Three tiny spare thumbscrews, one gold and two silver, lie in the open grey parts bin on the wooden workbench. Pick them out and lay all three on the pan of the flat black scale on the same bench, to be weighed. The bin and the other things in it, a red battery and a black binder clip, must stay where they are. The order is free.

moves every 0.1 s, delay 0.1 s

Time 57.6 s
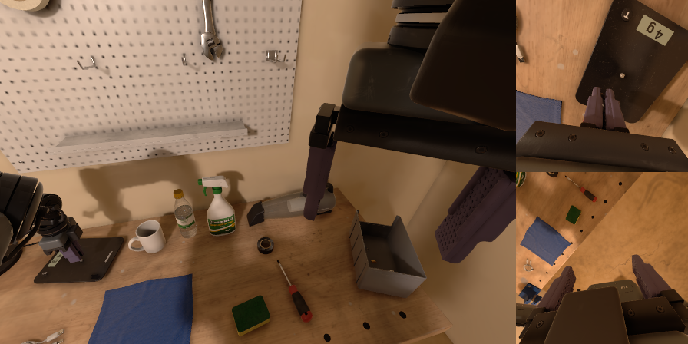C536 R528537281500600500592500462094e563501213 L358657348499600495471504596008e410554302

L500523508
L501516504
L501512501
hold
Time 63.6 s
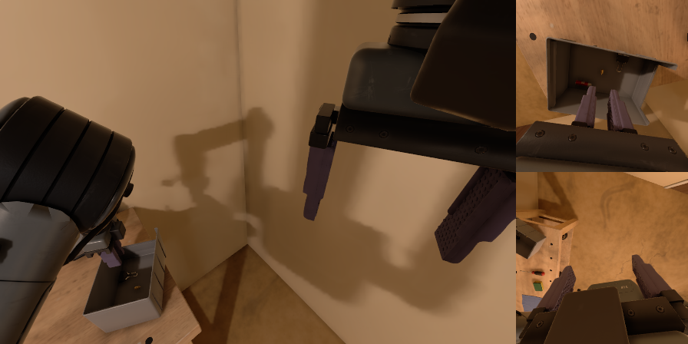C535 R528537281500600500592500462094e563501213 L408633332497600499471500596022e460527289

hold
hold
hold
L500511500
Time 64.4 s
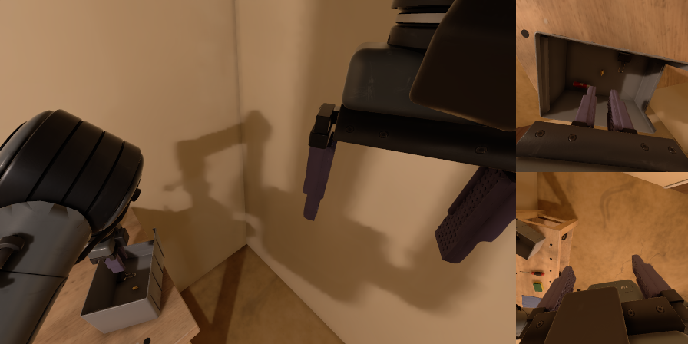C536 R528537281500600500592500462094e563501213 L407644332497600499471501596022e459535295

L499544500
L498542499
L499538499
L499529500
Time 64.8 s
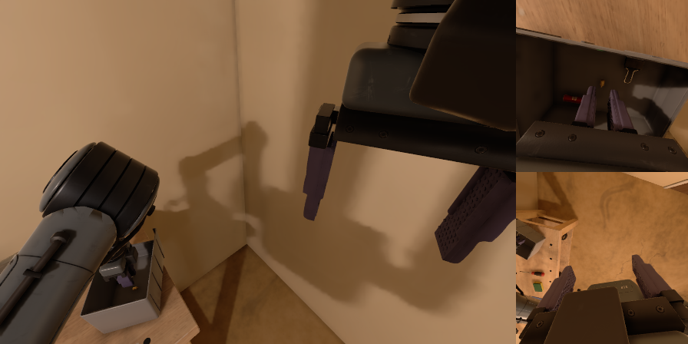C536 R528537281500600500592500462094e563501213 L407661332497600498471501596022e457544300

L499521500
L500515500
L500511500
L500506500
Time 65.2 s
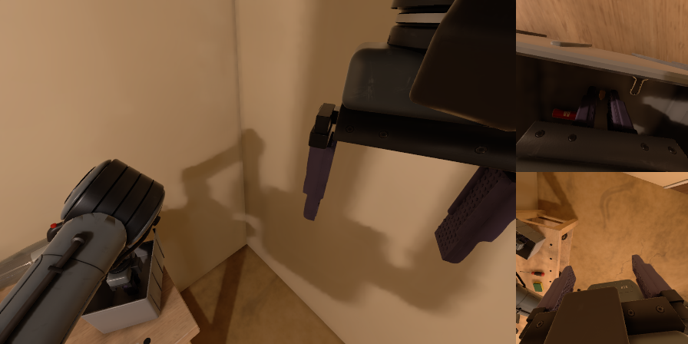C536 R528537281500600500592500462094e563501213 L407672332497600498471501596022e456552303

L500502500
hold
L500501500500500500478
hold
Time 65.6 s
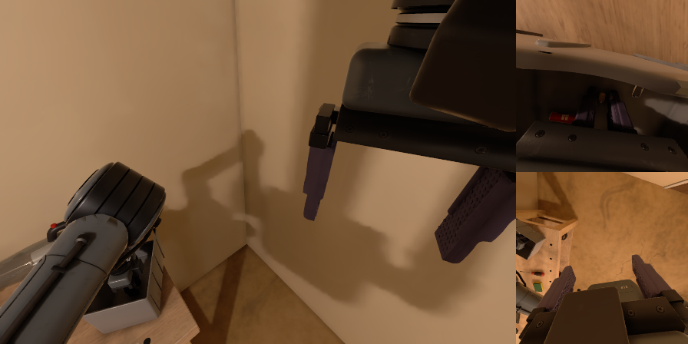C536 R528537281500600500592500462094e563501213 L406673332497600499471500596022e456553304

hold
hold
hold
hold
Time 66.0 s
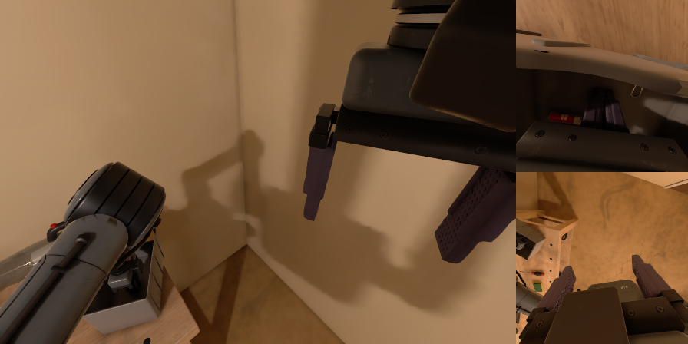C536 R528537281500600500592500462094e563501213 L406673332497600499471500596008e455553304

L500499499
L500490499
L501477500
L501464501
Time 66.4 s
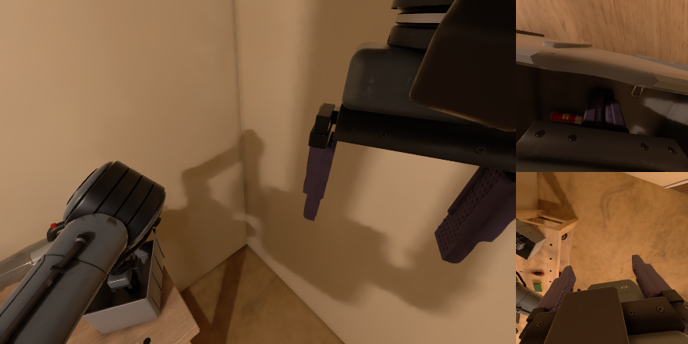C536 R528537281500600500592500462094e563501213 L406672332497600499471500596008e456551303

L502457501
L501454501
L501453500
L501454500e503470481
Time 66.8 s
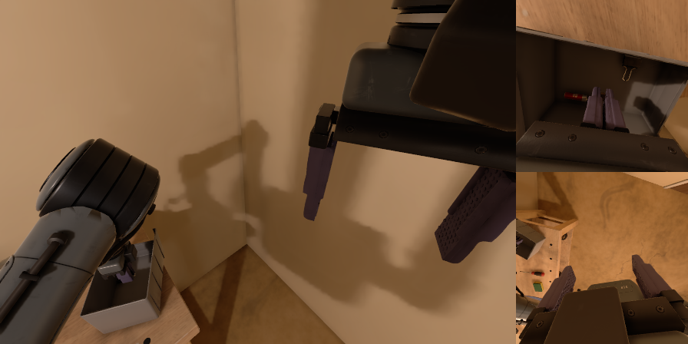C536 R528537281500600500592500462094e563501213 L407654332497600499471500596008e459539297

L502458501e502473482
L501468500
L500479500
L500490500
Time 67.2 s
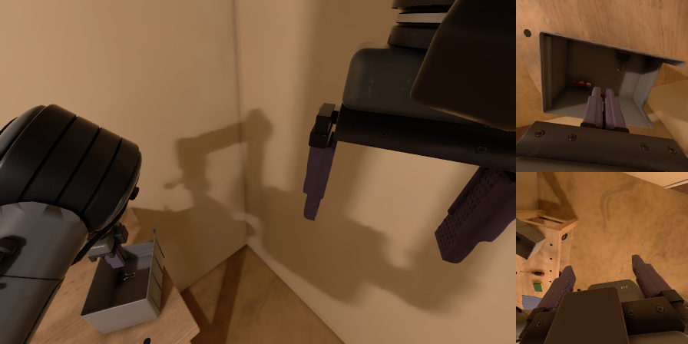C536 R528537281500600500592500462094e563501213 L408636332497600499471500596008e460528290

hold
hold
hold
B499502501
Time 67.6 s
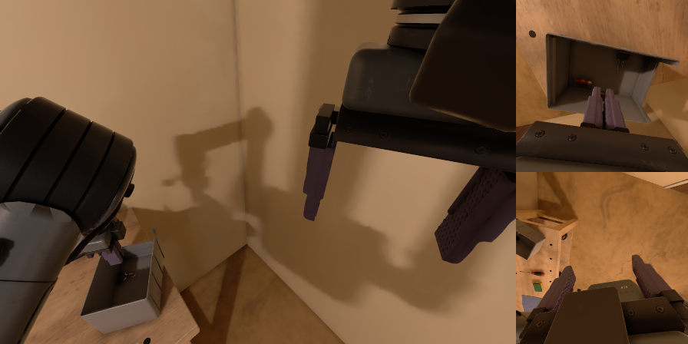C536 R528537281500600500592500462094e563501213 L408633332497600499471500596008e460527289

B495506505
B490513509
B484520514
B479526519
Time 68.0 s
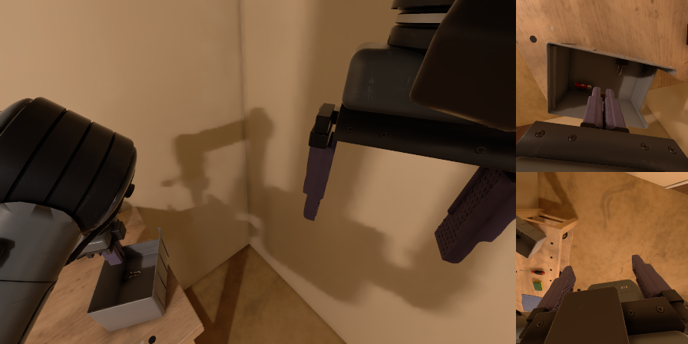C536 R528537281500600500592500462094e563501213 L408633332497600499471500596008e460527289

B474531524
B470536527
B467541530
B463545533
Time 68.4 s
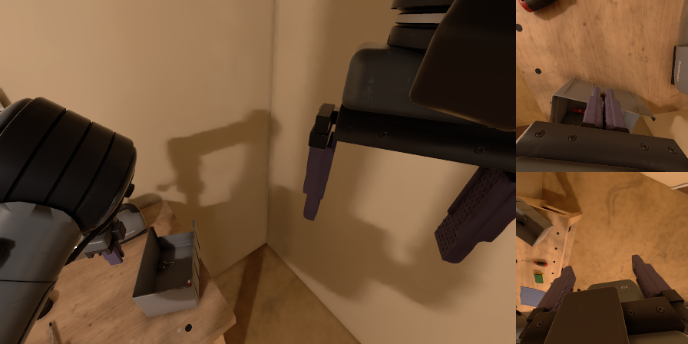C536 R528537281500600500592500462094e563501213 L408633332497600499471500596008e460527289

B460548536
B458550538
B457552539
B456552539
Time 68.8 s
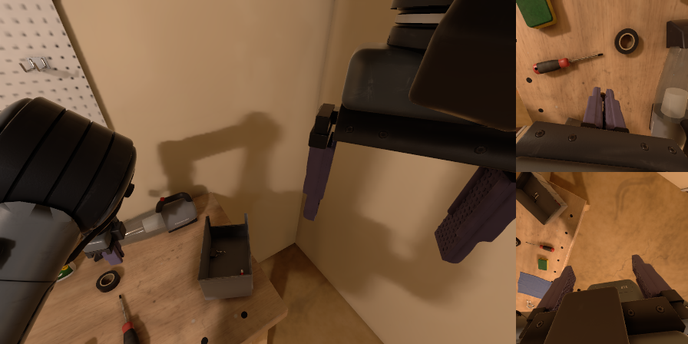C536 R528537281500600500592500462094e559501213 L408633332497600499471500596008e455527287

B456552540
B456552539
B458550537
B460548536
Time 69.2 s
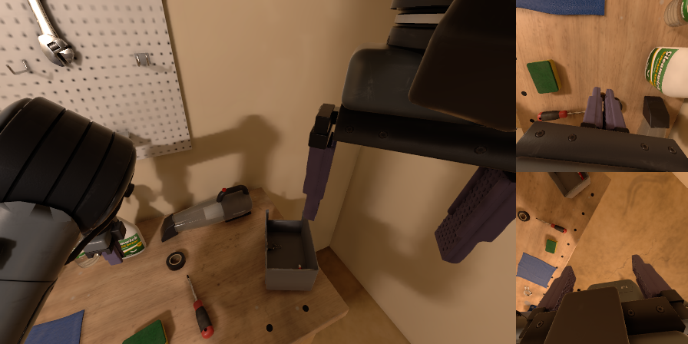C536 R528537281500600500592500462094e559501213 L408633332497600499471500596008e456527287

L501500500 B463545534
B467541530
B470536527
B474531524
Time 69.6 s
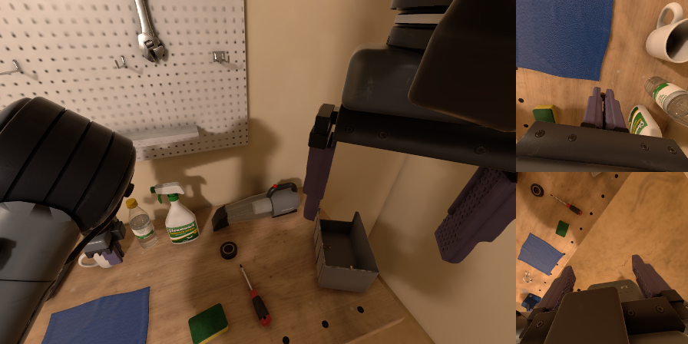C536 R528537281500600500592500462094e563501213 L408633332497600499471500596008e460527289

B479526519
B485520514
B490513510
B495506505
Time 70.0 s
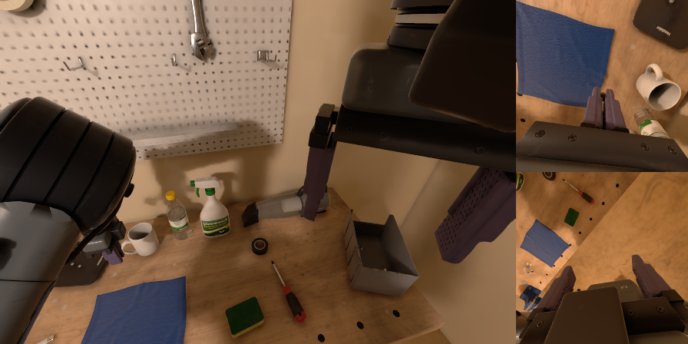C536 R528537281500600500592500462094e563501213 L408633332497600499471500596008e460527289

hold
hold
hold
hold
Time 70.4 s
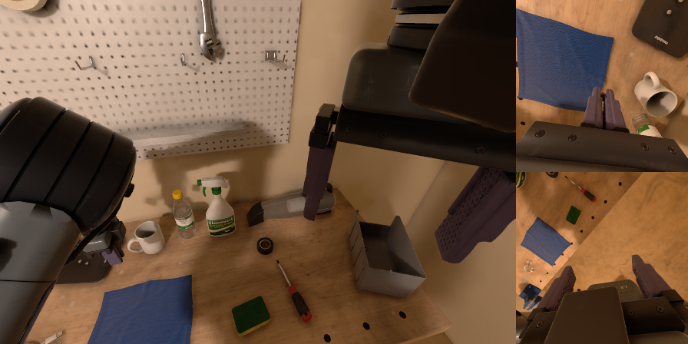C536 R528537281500600500592500462094e563501213 L408633332497600499471500596008e460527289

L490500502
L478500505
L466502508
L458504509
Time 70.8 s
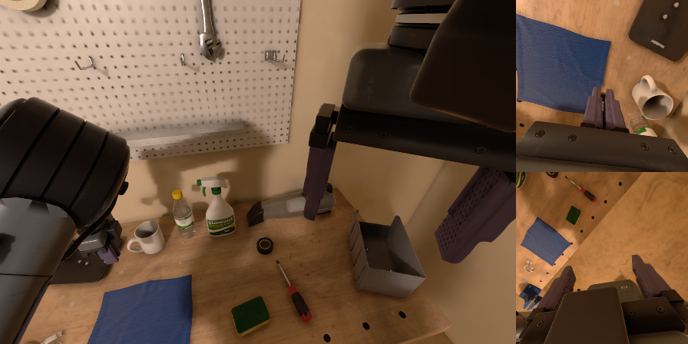C536 R528537281500600500592500462094e563501213 L403633333497600499471500596008e457528290

L453506510
L452509511
L455516511
L458521511
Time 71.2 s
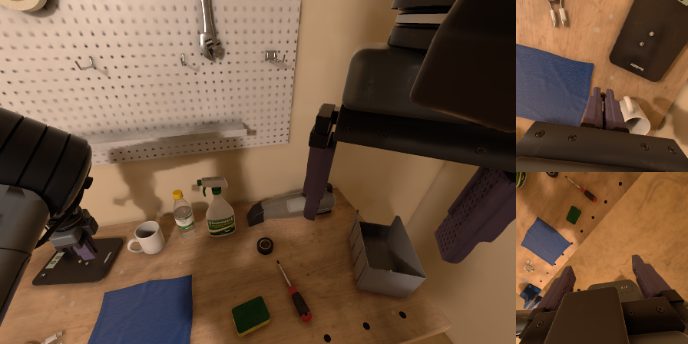C536 R528537281500600500592500462094e563501213 L381637338498600498471501596008e435535298

L465527514
L473532518
L482535522
L489536524
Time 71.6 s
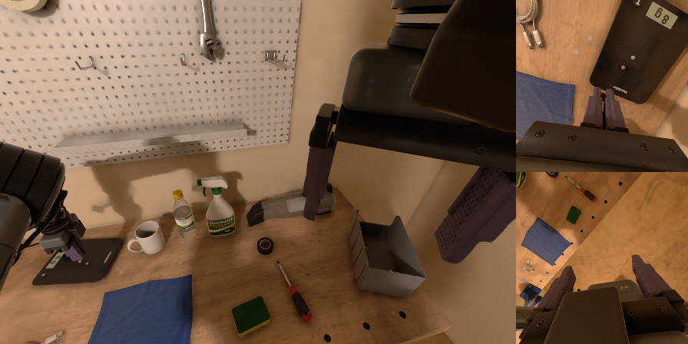C536 R528537281500600500592500462094e563501213 L367647343497600498471501596008e423544302

L493535523
L495533521
L498525515
L500518509
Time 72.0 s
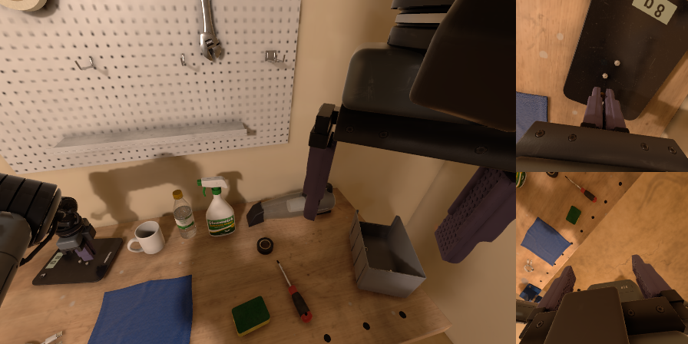C536 R528537281500600500592500462094e563501213 L363663353497600498471501596008e413558304

L501514504
L501511501501500500500
L500506500
hold
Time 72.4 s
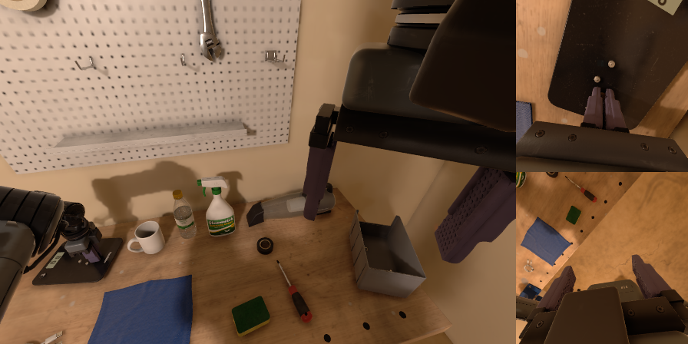C536 R528537281500600500592500462094e563501213 L363669355497600499471500596008e411564305

hold
hold
L501500501500500500514
hold
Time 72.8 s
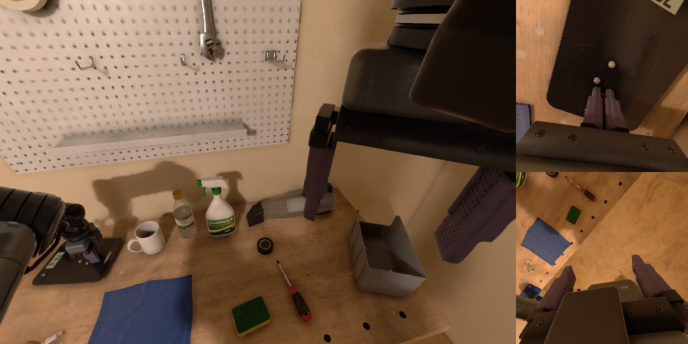C536 R528537281500600500592500462094e563501213 L363670355497600499471500596008e411564305

L500500500
hold
hold
hold
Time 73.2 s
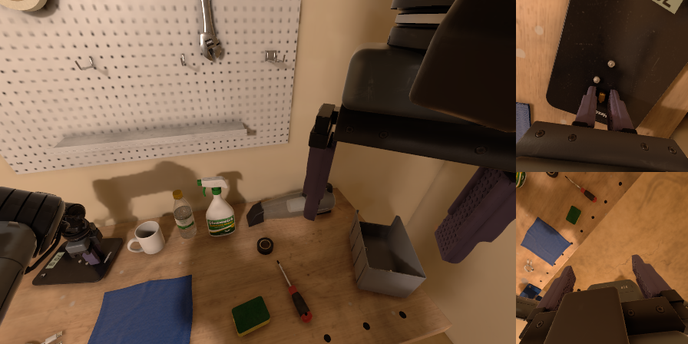C536 R528537281500600500592500462094e563501213 L363670355497600499471500596022e411564305

L500499500
L500490500
L500479499
L501469496
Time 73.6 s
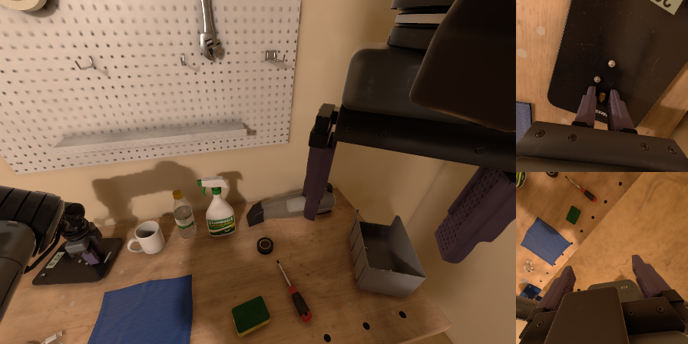C536 R528537281500600500592500462094e563501213 L363668355497600499471500596022e411563305

L503463491
L504462484
L505464479
L506466477
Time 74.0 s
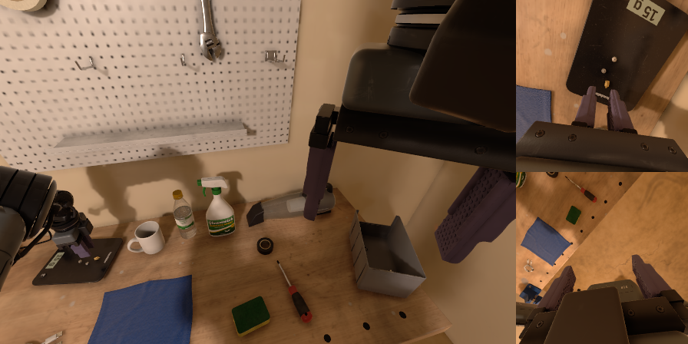C536 R528537281500600500592500462094e563501213 L364653351497600500471499596022e416550303

L505469479
L504476483
L503484489
L502492494
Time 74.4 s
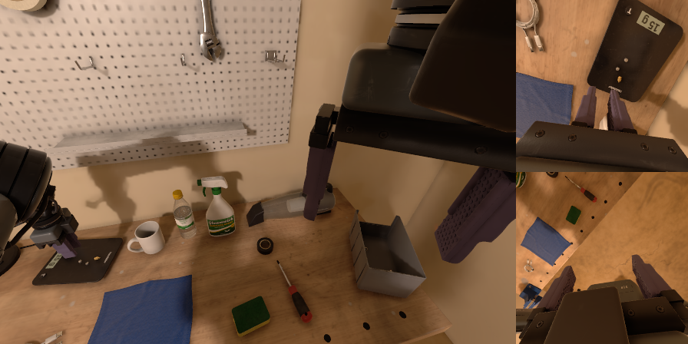C536 R528537281500600500592500462094e563501213 L366639342497600500471499596022e424538299

hold
hold
hold
hold
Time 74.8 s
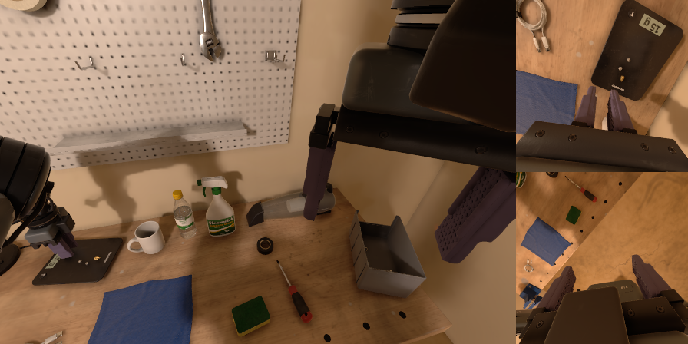C536 R528537281500600500592500462094e563501213 L366637341497600500471500596022e425537299

hold
hold
hold
hold
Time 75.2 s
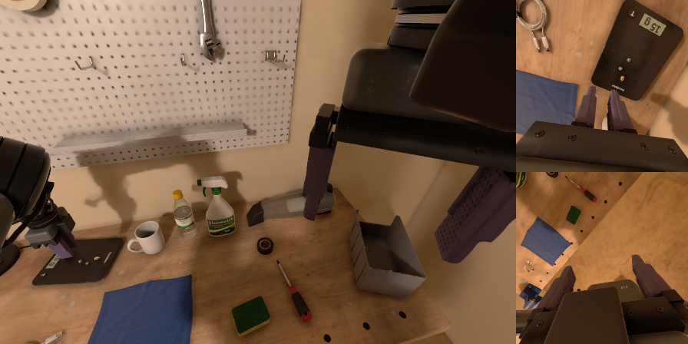C536 R528537281500600500592500462094e563501213 L366637341497600499471500596022e425537299

hold
hold
hold
hold
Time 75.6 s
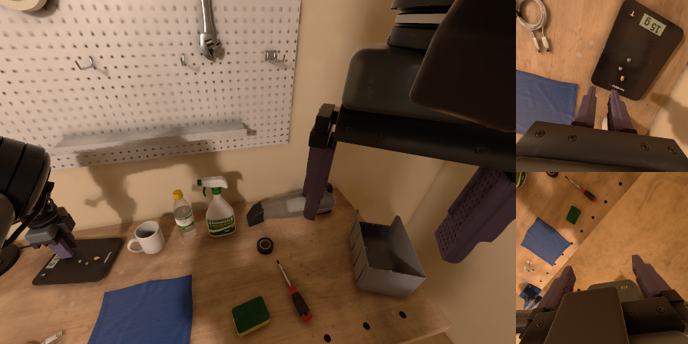C536 R528537281500600500592500462094e563501213 L366637341497600499471500596022e425537299

hold
hold
hold
hold
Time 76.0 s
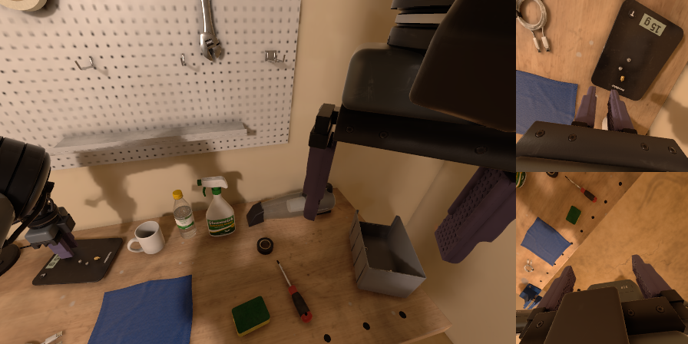C536 R528537281500600500592500462094e563501213 L366637341497600499471500596022e425537299

done
